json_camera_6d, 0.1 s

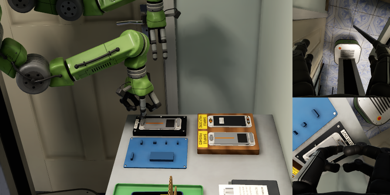R -16 58 1344, 9 87 49, -76 -26 60, 0, tips 0 0 146, 18 11 108, -18 11 109, -18 -11 109. L 43 -185 1518, 7 86 51, 9 50 -86, 126, tips 18 74 147, 18 -74 147, -18 -74 147, -18 74 147. Camera 780, -8 -86 -51
{"right": {"position": [-0.016, 0.058, 1.344], "rotation": [-0.648, 0.425, -0.632, -0.756, -0.264, 0.599], "gripper": 0.000, "thumb": [0.000, 0.000, 0.146], "index": [0.018, 0.011, 0.108], "middle": [-0.018, 0.011, 0.109], "ring": [-0.018, -0.011, 0.109]}, "left": {"position": [0.043, -0.185, 1.518], "rotation": [0.993, -0.109, 0.040, 0.090, 0.500, -0.862], "gripper": 0.126, "thumb": [0.018, 0.074, 0.147], "index": [0.018, -0.074, 0.147], "middle": [-0.018, -0.074, 0.147], "ring": [-0.018, 0.074, 0.147]}}

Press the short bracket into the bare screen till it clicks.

{"right": {"position": [-0.015, 0.058, 1.345], "rotation": [-0.792, 0.357, -0.496, -0.603, -0.332, 0.725], "gripper": 0.000, "thumb": [0.000, 0.000, 0.146], "index": [0.018, 0.011, 0.108], "middle": [-0.018, 0.011, 0.109], "ring": [-0.018, -0.011, 0.109]}, "left": {"position": [0.043, -0.185, 1.518], "rotation": [0.993, -0.109, 0.040, 0.089, 0.500, -0.862], "gripper": 0.126, "thumb": [0.018, 0.074, 0.147], "index": [0.018, -0.074, 0.147], "middle": [-0.018, -0.074, 0.147], "ring": [-0.018, 0.074, 0.147]}}
